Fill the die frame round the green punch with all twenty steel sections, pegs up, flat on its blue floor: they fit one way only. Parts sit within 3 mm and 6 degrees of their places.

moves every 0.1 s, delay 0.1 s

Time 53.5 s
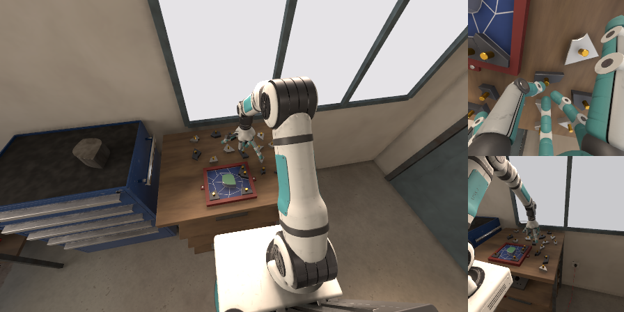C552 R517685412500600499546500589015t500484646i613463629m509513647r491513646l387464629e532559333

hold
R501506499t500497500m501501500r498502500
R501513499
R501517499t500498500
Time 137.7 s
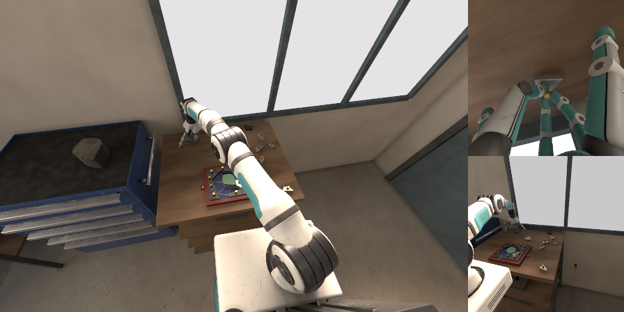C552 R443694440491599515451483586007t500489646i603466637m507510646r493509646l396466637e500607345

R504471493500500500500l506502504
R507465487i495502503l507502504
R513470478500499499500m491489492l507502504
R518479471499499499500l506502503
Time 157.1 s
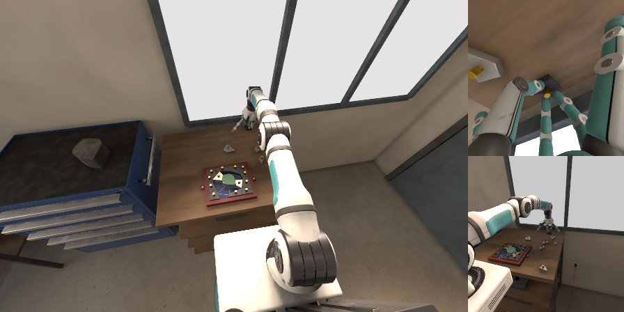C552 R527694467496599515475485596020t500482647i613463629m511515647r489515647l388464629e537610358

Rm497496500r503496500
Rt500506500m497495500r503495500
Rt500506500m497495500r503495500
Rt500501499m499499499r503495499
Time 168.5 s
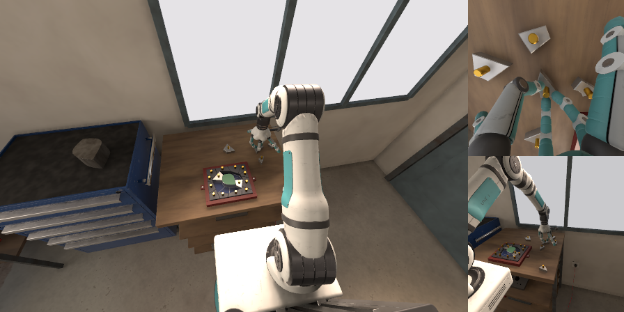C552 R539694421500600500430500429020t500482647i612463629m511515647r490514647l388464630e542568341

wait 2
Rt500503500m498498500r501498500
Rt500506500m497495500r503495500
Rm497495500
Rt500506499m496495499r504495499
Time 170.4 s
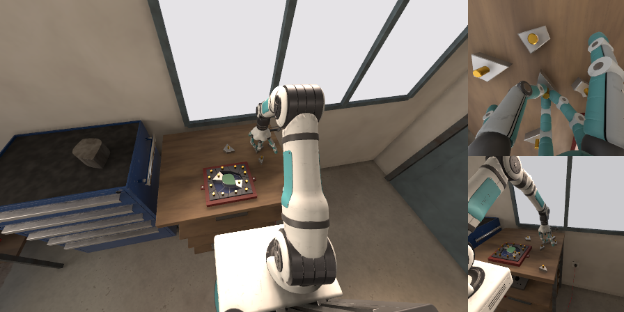C552 R539694421500600500430500429006t500489646i597468641m507509646r493509646l403469641e542568341

R499475495i494502503l505502502
R496469489500501500500
R489470479500503500500
R484477468500505500500
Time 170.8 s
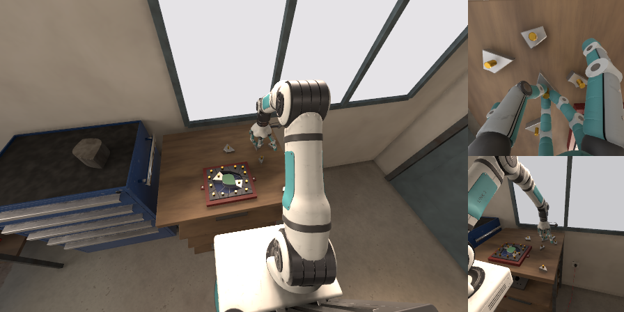C552 R538685419500600500429500429006t500489646i590471645m507509646r493509646l410471645e541562336

R478487458500507500500
R474494450500508500500
R473498446499508500500
R473498446499508500500
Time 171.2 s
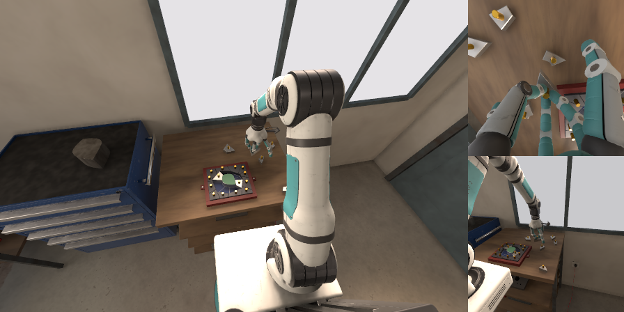C552 R529679402501600501423501437006t500489646i589471645m507509646r493509646l411471645e538550324

R473499447499509501500
R473499447499509501500
R473499447499508500500
R474498447500508500500
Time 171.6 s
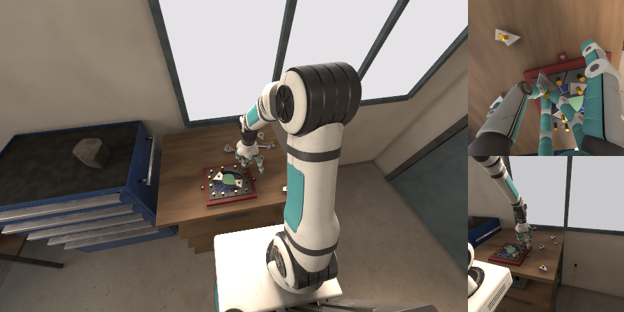C552 R517679379500600500415500447006t500489646i589471645m507509646r493509646l411471645e534542311

R476499451500508501500
R479501458499507501500
R485507469499504501500
R491512480499503500500
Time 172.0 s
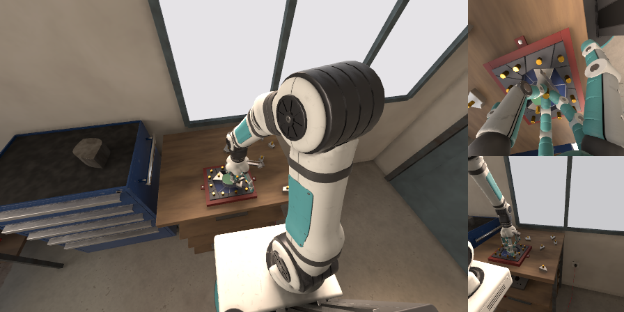C552 R506679358500600500409501458006t500489646i589471645m507509646r493509646l411471645e532538299

R496512490
R499509497
R501505499
R501501500500500501500
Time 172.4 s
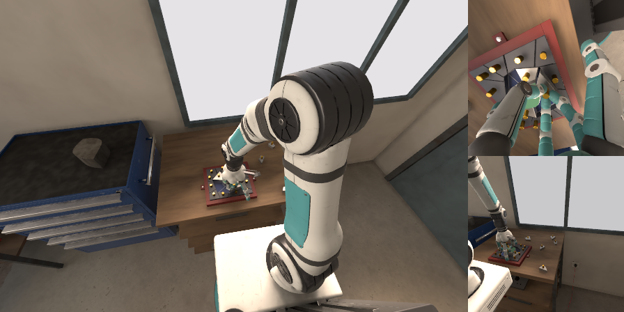C552 R503684353501600499408501460006t500489646i589471645m507509646r493509646l411471645e529539300

hold
R501498499
R501498499
R501498501
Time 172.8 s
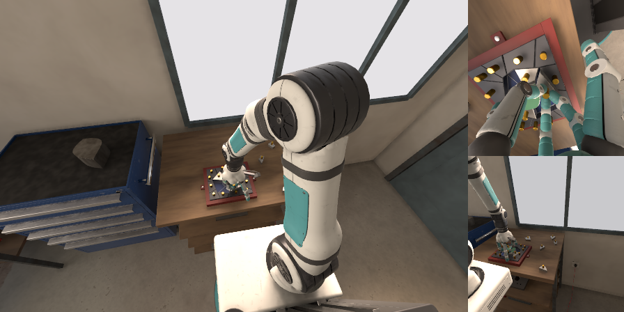C552 R503685353500600499408500460006t500489646i589471645m507509646r493509646l411471645e529539301

R501498503
R501500502
R501501500
R501502499
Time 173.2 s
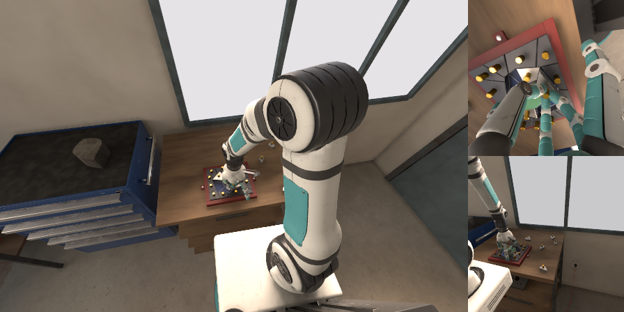C552 R503685354500600499408500460006t500489646i589471645m507509646r493509646l411471645e529539302

R501503499
R501504499
R501504499
R501504499
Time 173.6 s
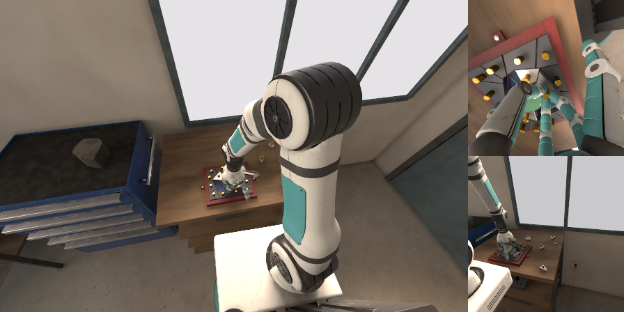C552 R503687354500600499408500460006t500489646i589471645m507509646r493509646l411471645e528540303

R501503499500499499500
R502503499
R502504499500499500500
R502504499
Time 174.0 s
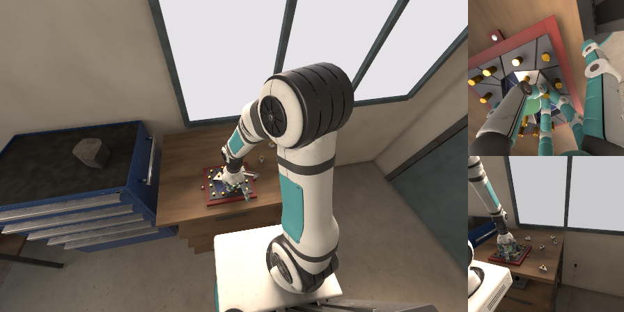C552 R503689354501600499409501459006t500489646i589471645m507509646r493509646l411471645e527541305

R501503499
R501502499
hold
hold
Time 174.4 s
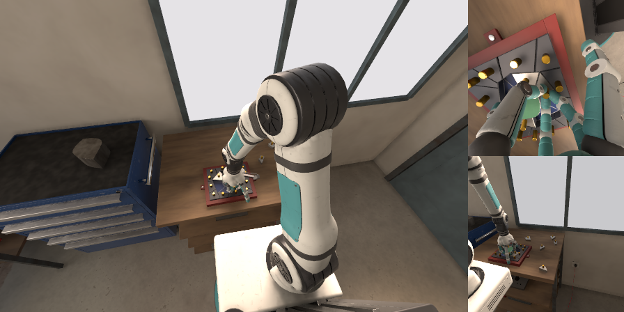C552 R503691354501600499409500459006t500489646i589471645m507509646r493509646l411471645e527542307

Rt500511494m494491494r506491494
Rt500504498m498497498r502496498
Rt500499500m500501500r500501500
hold
Rm500501500r500501500
Rt500500499m501501499r499501499
Rt500498499i502500499m502502499r498502499l498499499
Rt500497500
Rt500498500r499501500
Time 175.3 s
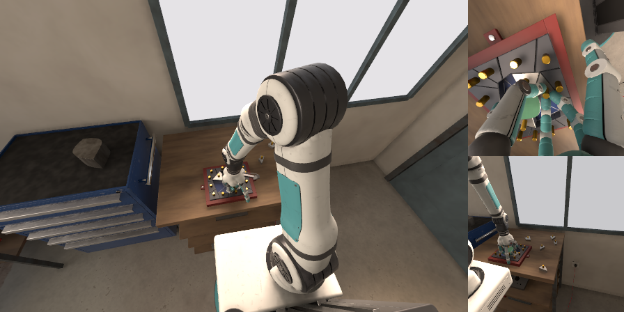C552 R503691354501600499409500459012t500487646i589471645m509511646r492511646l410471644e527542307

Ri510496494m500501501l490497495
Ri513495492l487496493
R501493499i513496492l487496492
R503486499t500499501i511497492l488496491
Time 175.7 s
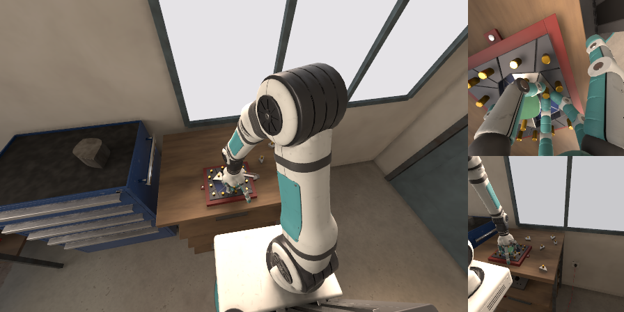C552 R503691354501600499409500459015t500485646i598468640m510513647r491513646l401468640e527542307

R511481499i509497493l491497492
R521480500500499500500i507497494l493498494
R535485501500497500500i505498496
R549494501500497500500l498499498
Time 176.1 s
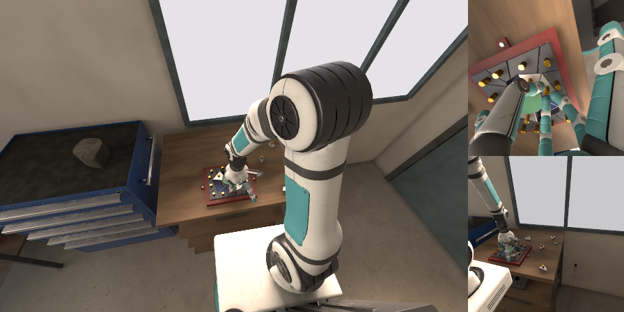C552 R508684354501600499409500458016t500484647i610464632m509513647r491513646l390464631e531538301

R558499500500497500500
R563499500500496500500
R565499501501496500500
R565500500501496499500
